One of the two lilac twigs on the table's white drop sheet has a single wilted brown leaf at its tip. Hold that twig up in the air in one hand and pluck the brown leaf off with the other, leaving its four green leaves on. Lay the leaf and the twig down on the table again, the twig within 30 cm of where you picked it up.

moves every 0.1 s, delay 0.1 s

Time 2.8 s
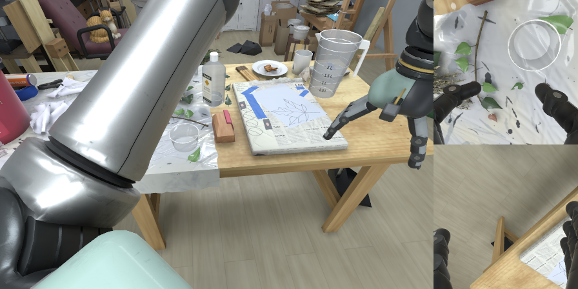C544 R577577331500600499422501563126t500425645i523574647m500574647r477574647e582497254 L469599414504599513480513403060t500543643i523400632m500464640r477400632e496514338

L507497508502510500500t500501496i500498498m500494500r500498498
L504498504501506500500t500506497i500496497r500496497
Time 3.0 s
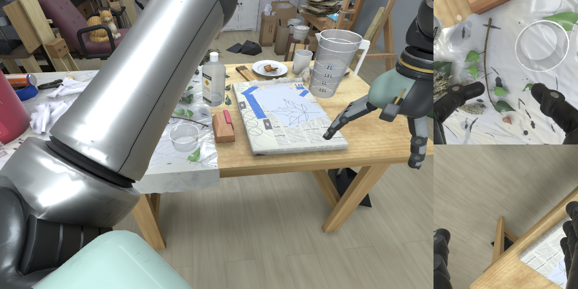C544 R577577331500600499422501563126t500425645i523574647m500574647r477574647e582497254 L471598417505599514469515406045t500535642i523404635m500473638r477404635e495516339

Li500494495m500485503r500494495
hold
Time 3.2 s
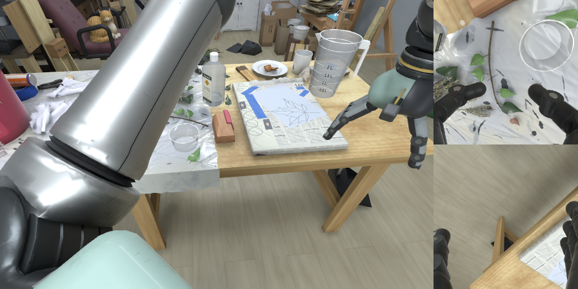C544 R577577331500600499422501563126t500425645i523574647m500574647r477574647e582497254 L472598419506599514464515408052t500537640i523405635m500467640r477405635e495516339

Li500496497r500496497
hold
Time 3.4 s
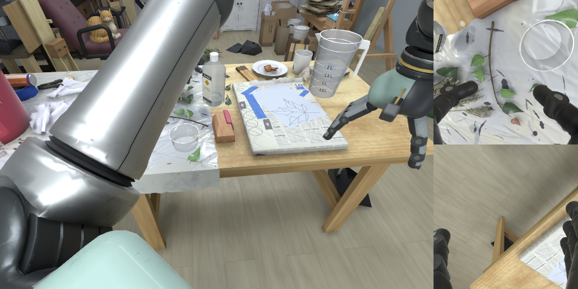C544 R577577331500600499422501563126t500425645i523574647m500574647r477574647e582497254 L472598419506599514464515408061t500540639i523402634m500461641r477402634e494516340

Li500496496r500496496
L500498498i500497497r500497497
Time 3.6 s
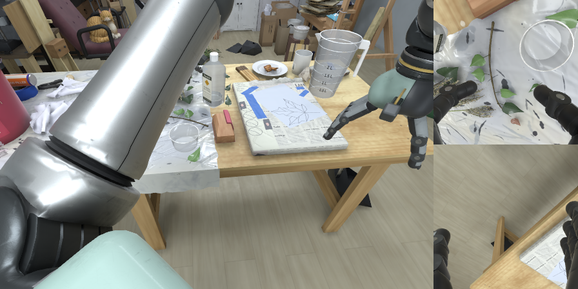C544 R577577331500600499422501563126t500425645i523574647m500574647r477574647e582497254 L472598419506599514464515408062t500541639i523400632m500461641r477400632e494516340

L500497497
hold
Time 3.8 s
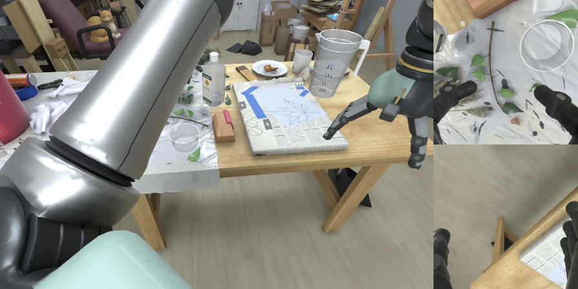C544 R577577331500600499422501563126t500425645i523574647m500574647r477574647e582497254 L472598419506599514464515408063t500541639i523399630m500461641r477399630e494516340

hold
L500499498
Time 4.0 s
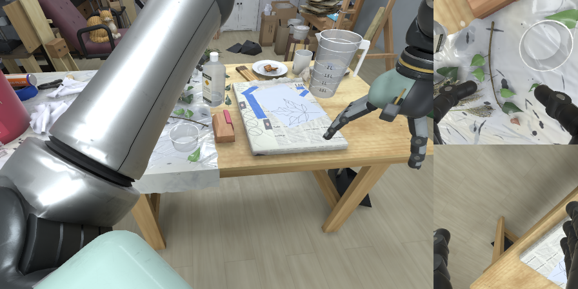C544 R577577331500600499422501563126t500425645i523574647m500574647r477574647e582497254 L472598419506599514464515408063t500541639i523398629m500461641r477398629e495516339

hold
L500501499t500498497m500502497
L502510504t500494492m500505492
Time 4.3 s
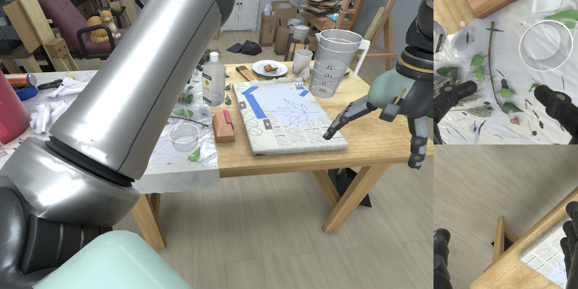C544 R577577331500600499422501563126t500425645i523574647m500574647r477574647e582497254 L472598419506599514464515408063t500541639i523398629m500461641r477398629e495516339

L504520510501501500500t500491490m500508490
L506530516t500490492m500510493
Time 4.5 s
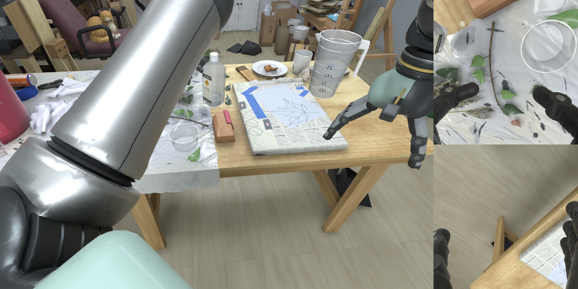C544 R577577331500600499422501563126t500425645i523574647m500574647r477574647e582497255 L473601420506599514464515408055t500537635i523398629m500465636r477398629e494517341

L507537519m500510497
L508540520500501500500t500495498m500510499
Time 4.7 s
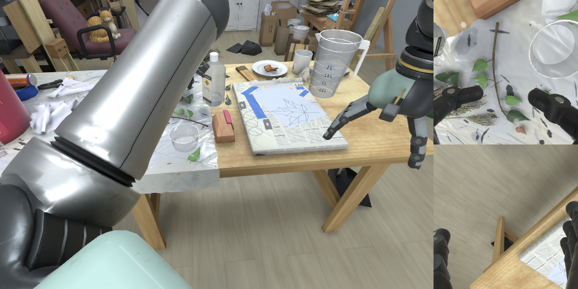C544 R577577331500600499422501563126t500425645i523574647m500574647r477574647e582497254 L474608424506599514463516408043t500531629i523398629m500470631r477398629e493522343

L507539520t500497500m500511499e480530517
L506537517t500497501m500505500
